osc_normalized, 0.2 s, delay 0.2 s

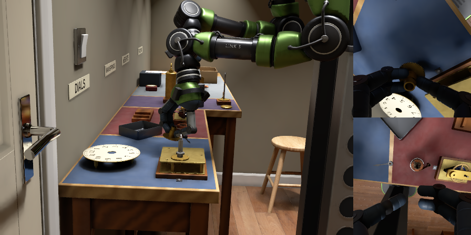R 320 -113 142, -4 -4 -100, 17 -98 3, 17, tips 0 -17 130, 12 16 131, -12 16 131. L 385 130 57, 28 -13 -95, -58 77 -27, 10, tips 0 14 129, 12 -13 131, -12 -14 131. Base. Camera 417 1187 349, -4 -97 -23, -100 3 3

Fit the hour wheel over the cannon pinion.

[0.000, 0.000, 0.000, 0.000, 0.000, 0.000, 0.74, 0.000, 0.000, 0.000, 0.000, 0.000, 0.000, 0.000, 0.000, 0.000, -0.009, 0.069, 0.059, -0.147, 0.012, 0.500, 1.00, 0.000, 0.000, 0.000, 0.000, 0.000, 0.000, 0.000, 0.000, 0.000, 0.000, 0.000, 0.000]
